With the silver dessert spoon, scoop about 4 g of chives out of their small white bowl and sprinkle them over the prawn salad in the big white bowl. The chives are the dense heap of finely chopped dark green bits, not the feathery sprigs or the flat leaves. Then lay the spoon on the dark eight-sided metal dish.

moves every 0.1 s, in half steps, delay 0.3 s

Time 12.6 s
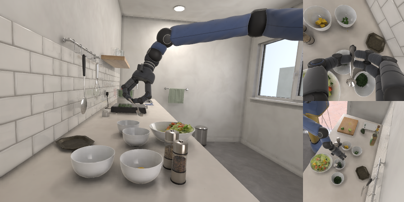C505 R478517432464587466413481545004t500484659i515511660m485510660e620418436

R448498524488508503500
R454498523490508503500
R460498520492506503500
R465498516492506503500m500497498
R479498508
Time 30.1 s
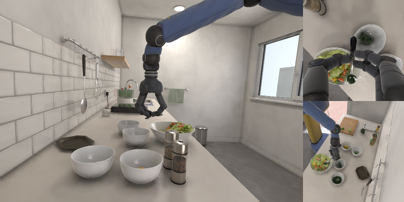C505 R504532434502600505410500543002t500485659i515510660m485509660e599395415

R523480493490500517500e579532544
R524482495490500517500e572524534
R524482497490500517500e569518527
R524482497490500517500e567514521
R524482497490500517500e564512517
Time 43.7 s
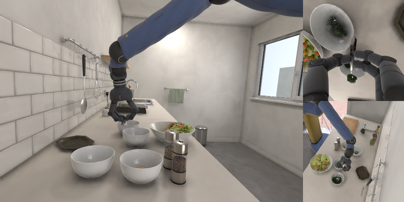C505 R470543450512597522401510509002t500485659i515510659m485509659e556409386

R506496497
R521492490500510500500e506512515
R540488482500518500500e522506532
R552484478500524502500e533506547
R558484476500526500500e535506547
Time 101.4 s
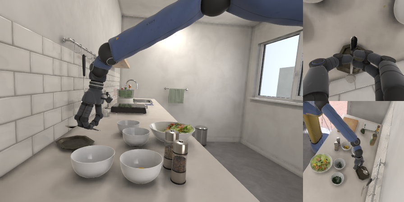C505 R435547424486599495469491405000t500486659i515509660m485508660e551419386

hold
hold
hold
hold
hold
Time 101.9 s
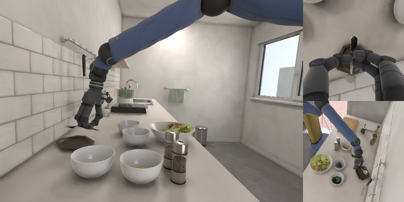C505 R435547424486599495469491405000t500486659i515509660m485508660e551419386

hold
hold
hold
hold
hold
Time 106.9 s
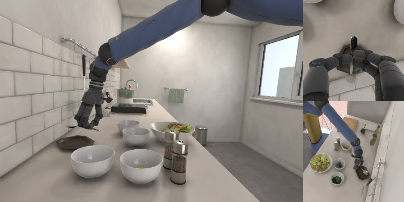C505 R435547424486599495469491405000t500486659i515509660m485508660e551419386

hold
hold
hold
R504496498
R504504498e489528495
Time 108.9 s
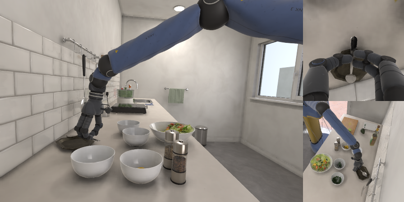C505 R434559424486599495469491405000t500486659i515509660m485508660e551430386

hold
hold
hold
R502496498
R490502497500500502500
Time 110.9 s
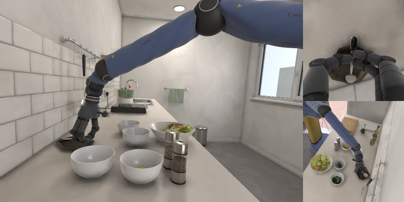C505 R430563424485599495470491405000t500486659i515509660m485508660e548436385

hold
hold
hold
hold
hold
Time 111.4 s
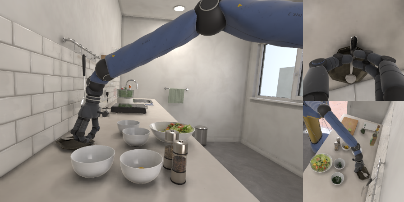C505 R431563424485599495470491405000t500486659i515509660m485508660e548436385

hold
hold
hold
Rt500504498m500497498
Rt500501499i500500499m500501499
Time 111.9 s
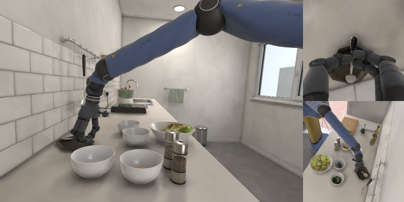C505 R431563424485599495470491405000t500486659i515509660m485508660e548436385

Rt500493501i500508500m500509500
Rt500488500i500514500m500514499
Rt500487501i500515500m500516500
Rt500489500i500510500
Rt500493500
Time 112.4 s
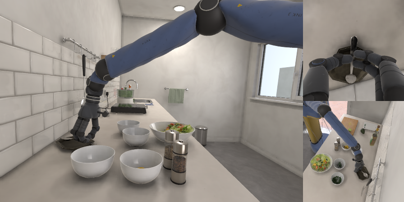C505 R431563424485599495470491405002t500486659i515511660m485510660e548436385

Rt500495500
Rt500498500
Rt500500499
Rt500502499
R502488498t500504499
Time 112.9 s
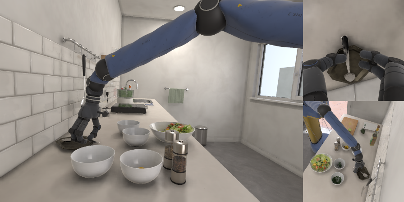C505 R431563424485599495470491405033t500470659i515525660m485525660e548436385

R502480498t500503500
R502466498t500502500
R504454498
R510444495t500501500
R517438492
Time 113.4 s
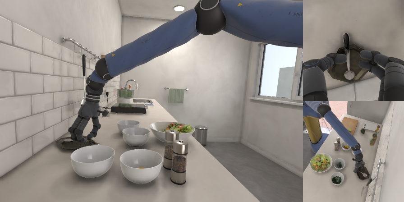C505 R430561424485599495470491405031t500472658i515525660m485526660e549435385

R523436489
R529436485
R532436482
R535436484
R536438482
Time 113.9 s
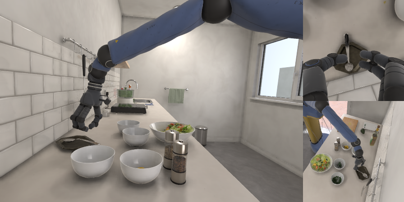C505 R433547423484599495470491405030t500473658i515525660m485526660e554424385

R536442482
R536446482e523476508
R533452484e522488514
R521468490e509500511
R510486495
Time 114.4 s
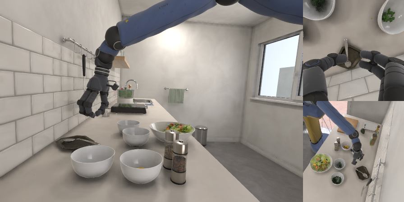C505 R442531418484599495470491405030t500473658i515525660m485526660e564408386

hold
hold
hold
hold
hold
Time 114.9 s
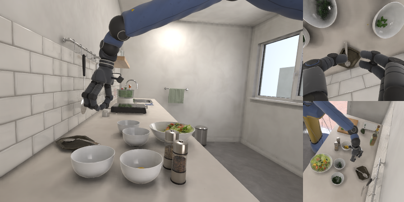C505 R446525416485599495470490405030t500473658i515525660m485526660e569404388

hold
hold
hold
hold
hold
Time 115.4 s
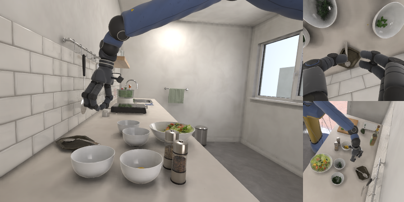C505 R446525416485599495470491405030t500473658i515525660m485526660e569404388

hold
hold
hold
hold
hold
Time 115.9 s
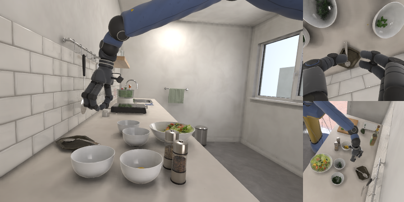C505 R446525416485599495470491405030t500473658i515525660m485526660e569404388

hold
hold
hold
hold
hold
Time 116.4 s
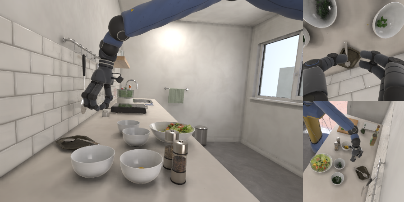C505 R446525416485599495470491405030t500473658i515525660m485526660e569404388

hold
hold
hold
hold
hold
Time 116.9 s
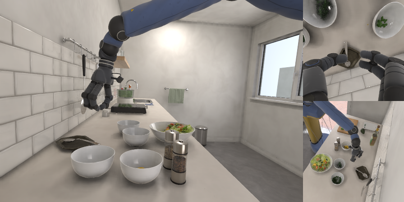C505 R446525416485599495470491405030t500473658i515525660m485526660e569404388

hold
hold
hold
hold
hold
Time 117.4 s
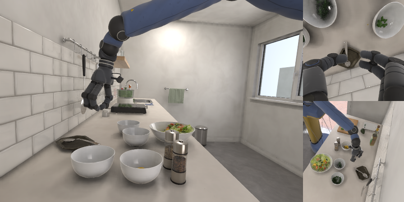C505 R446525416485599495470491405030t500473658i515525660m485526660e569404388

hold
hold
hold
hold
hold
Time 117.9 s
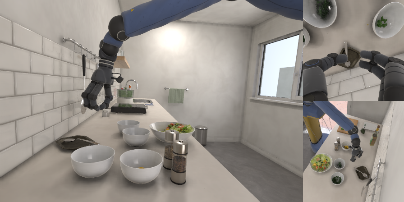C505 R446525416485599495470491405030t500473658i515525660m485526660e569404388

hold
hold
hold
hold
hold
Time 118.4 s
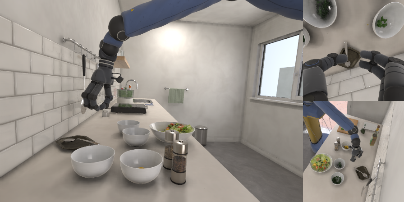C505 R446525416485599495470491405030t500473658i515525660m485526660e569404388

hold
hold
hold
hold
hold
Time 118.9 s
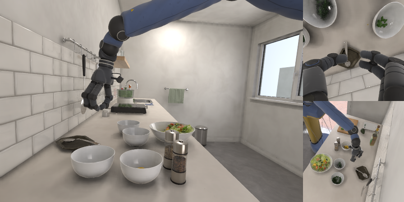C505 R446525416485599495470491405030t500473658i515525660m485526660e569404388

hold
hold
hold
hold
hold
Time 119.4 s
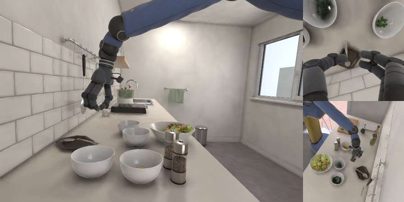C505 R446525416485599495470491405030t500473658i515525660m485526660e569404388

hold
hold
hold
hold
hold
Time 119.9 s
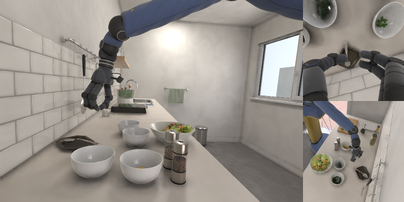C505 R446525416485599495470491405030t500473658i515525660m485526660e569404388

hold
hold
hold
hold
hold
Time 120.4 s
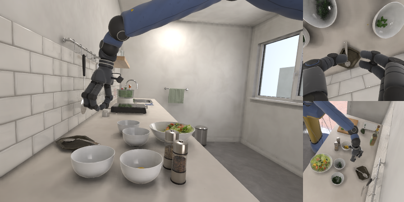C505 R446525416485599495470491405030t500473658i515525660m485526660e569404388

hold
hold
hold
hold
hold
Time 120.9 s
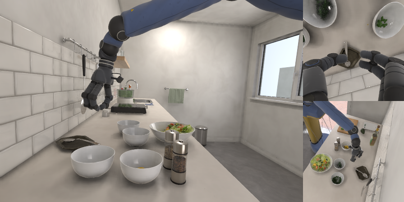C505 R446525416485599495470491405030t500473658i515525660m485526660e569404388

hold
hold
hold
hold
hold
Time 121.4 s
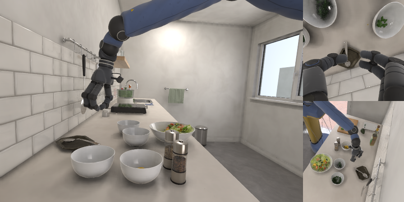C505 R446525416485599495470491405030t500473658i515525660m485526660e569404388

hold
hold
hold
hold
hold
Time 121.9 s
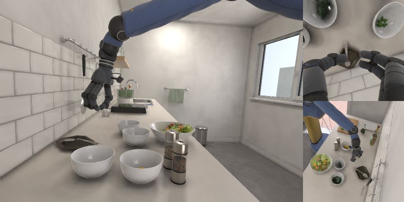C505 R446525416485599495470491405030t500473658i515525660m485526660e569404388

hold
hold
hold
hold
hold
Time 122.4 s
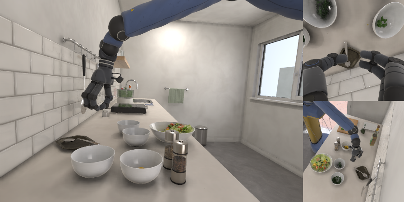C505 R446525416485599495470491405030t500473658i515525660m485526660e569404388

hold
hold
hold
hold
hold
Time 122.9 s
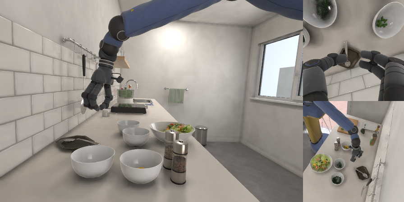C505 R446525416485599495470491405030t500473658i515525660m485526660e569404388

hold
hold
hold
hold
hold
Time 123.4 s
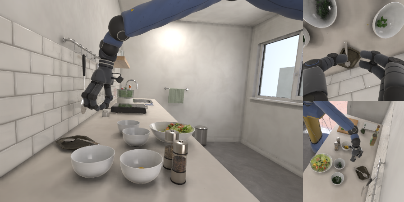C505 R446525416485599495470491405030t500473658i515525660m485526660e569404388

done
